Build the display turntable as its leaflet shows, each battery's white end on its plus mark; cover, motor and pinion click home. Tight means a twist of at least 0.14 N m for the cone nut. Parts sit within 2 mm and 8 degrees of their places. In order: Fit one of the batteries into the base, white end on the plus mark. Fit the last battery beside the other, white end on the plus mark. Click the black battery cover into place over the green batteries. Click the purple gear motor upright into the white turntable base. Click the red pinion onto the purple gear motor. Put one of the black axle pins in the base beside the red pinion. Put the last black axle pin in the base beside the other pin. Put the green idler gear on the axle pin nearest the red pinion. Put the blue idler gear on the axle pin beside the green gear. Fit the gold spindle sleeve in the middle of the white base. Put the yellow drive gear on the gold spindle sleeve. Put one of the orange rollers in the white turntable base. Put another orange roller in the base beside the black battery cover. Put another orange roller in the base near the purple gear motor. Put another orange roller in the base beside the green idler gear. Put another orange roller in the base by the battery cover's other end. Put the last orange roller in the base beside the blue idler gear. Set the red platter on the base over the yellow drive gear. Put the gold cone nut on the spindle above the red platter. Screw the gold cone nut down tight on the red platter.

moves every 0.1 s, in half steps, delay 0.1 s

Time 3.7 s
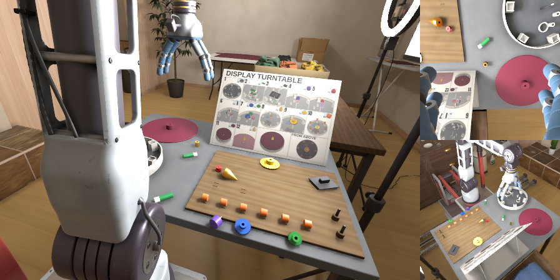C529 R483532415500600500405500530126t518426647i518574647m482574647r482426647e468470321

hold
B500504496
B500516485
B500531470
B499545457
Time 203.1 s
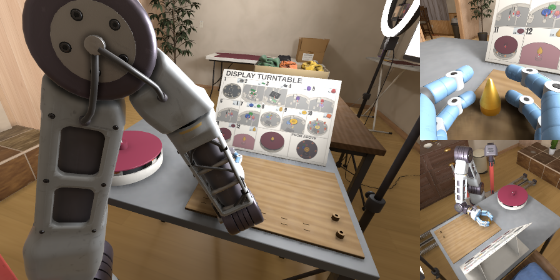C529 R512593393489514598599500511038t519472647i518527646m482528647r482473647e471504315

R499442502488494471500
R501446503478490454500
R501456503474488444500
R503468503473484441500
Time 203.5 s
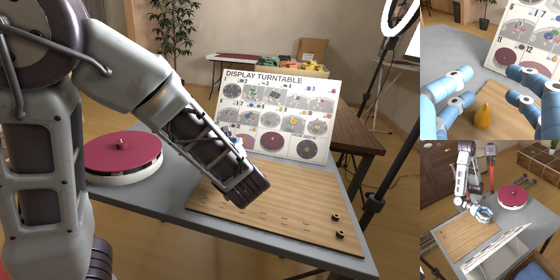C529 R513581393489528595596477518038t519472647i518527646m482528647r482473646e456501310

R502476505472480443500
R503480503473476445500
R501484503472472447500
R500488504471470449500
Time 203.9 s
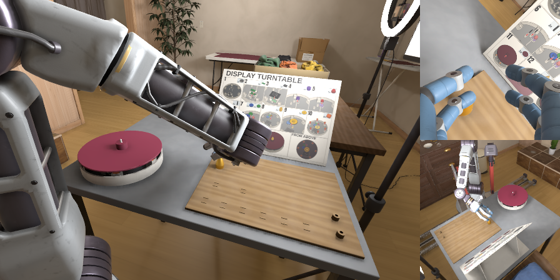C529 R513577394490548587578449537038t519472647i518527646m482528647r482473646e444500306

R502490505471466449500
R502492505472464454500
R502496505471462455500
R502498505470460457500
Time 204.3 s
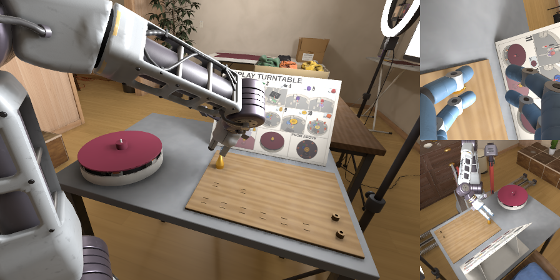C529 R514576395492571570539437568039t519472647i518527646m482528647r482473646e441500304

R502498505469456461500
R502500505470454464500
R502504505469452465500
R502506505469450470500
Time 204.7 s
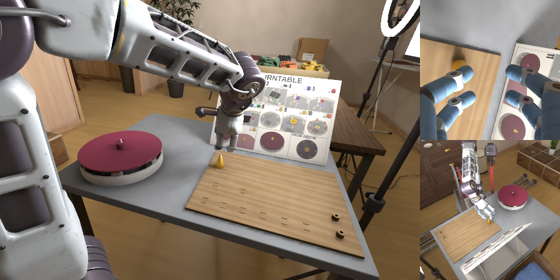C529 R514576395495586550495450586039t519472647i518527646m482528647r482473646e444500306

R502508505468450474500
R502510505467448475500
R501514507467446480500
R501522507468446482500
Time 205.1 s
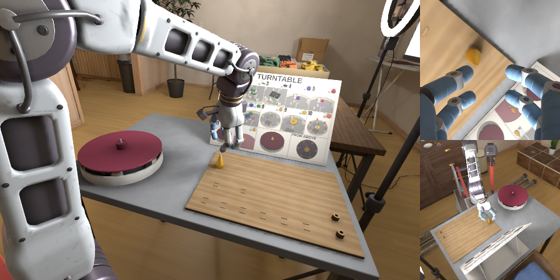C529 R515578396498596527454476585039t519472647i518527646m482528647r482473646e449500311

R502534505467446486500
R502544505470450490500
R502550505481468494500
R501548503490486498500
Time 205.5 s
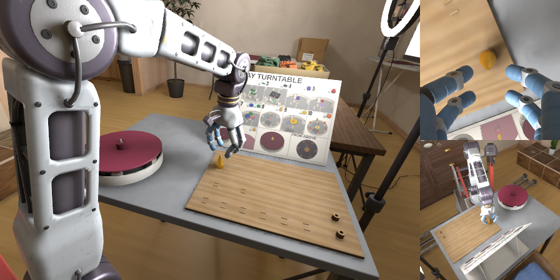C529 R515586396501600505424498565039t519472647i518527646m482528647r482473646e455502321

R500530500
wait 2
R500500500
R500502500
R500512500
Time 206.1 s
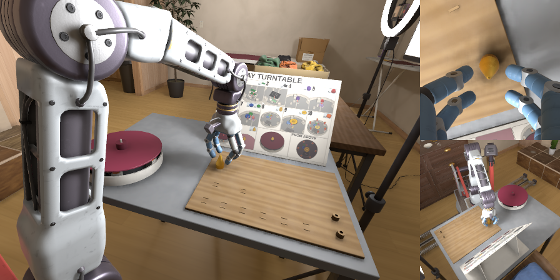C529 R515591396502600502422500562039t519472647i518527646m482528647r482473646e457503324

R501522498
R501526498
R500522500
R500514500
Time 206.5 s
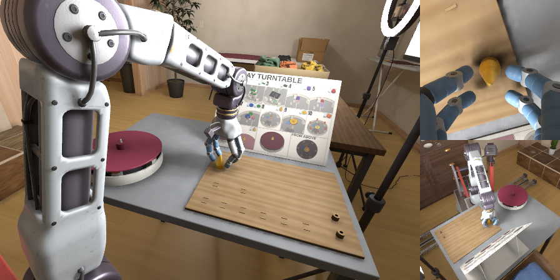C529 R515595396502600502422500562039t519472647i518527646m482528647r482473646e458503324

hold
hold
hold
Rt500504500i500497500m500497500r500503500
Rt500507500i500493500m500493500r500507500
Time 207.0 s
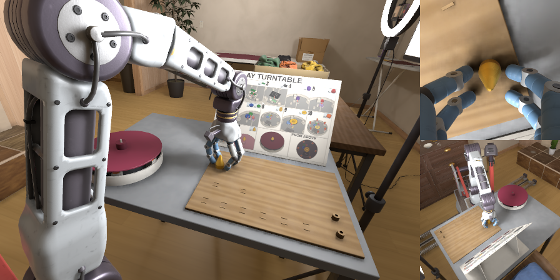C529 R515597396502600502422500562039t519472647i518527646m482528647r482473646e458503325

Rt500510500i500490500m500490500r500510500
Rt500511500i500489500m500488500r500511500
Rt500503499i500497499m500497499r500503499
Rt500505498i500492497m500495498r500505498
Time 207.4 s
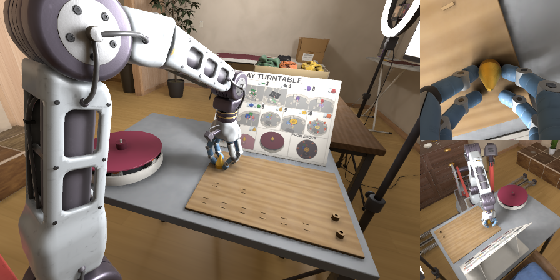C529 R515597396502600502422500562024t519481648i518521647m482517647r482483647e458503325

Rt500506497i500490496m500495497r500505497
Rt500509497i500488496m500492497r500508497
R496488500500498500500m500494498
R491466501500496500500r500503499
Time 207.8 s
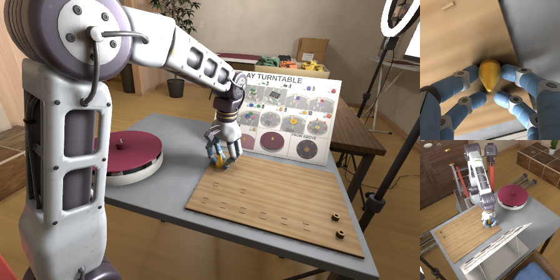C529 R515597396502600502422500562023t519481647i518520646m482511644r482489643e458503325

R474444500500486500500m500499500r500501500
R445430501500470500500
R416428504500454500500
R398438505500444500500
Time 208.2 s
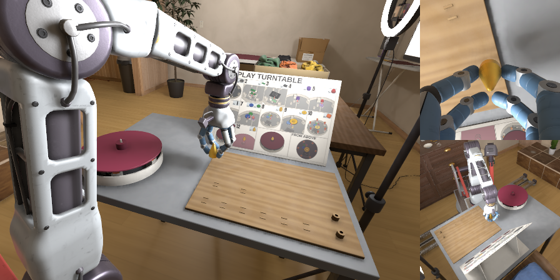C529 R509586396501600502415500553023t519481647i518520646m482510643r482490643e454502320

R390452504499438502500
R386464504497436501500
R386472504499436502500
R386478504499436502500
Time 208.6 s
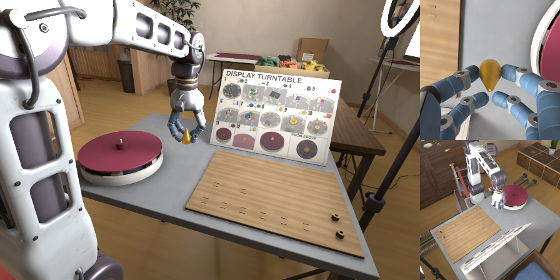C529 R486575398501600502401501512023t519481647i518520646m482510643r482490643e445500311

R386482504499436502500
R385488506499436502500
R385494506501436503500
R386498504501438503500
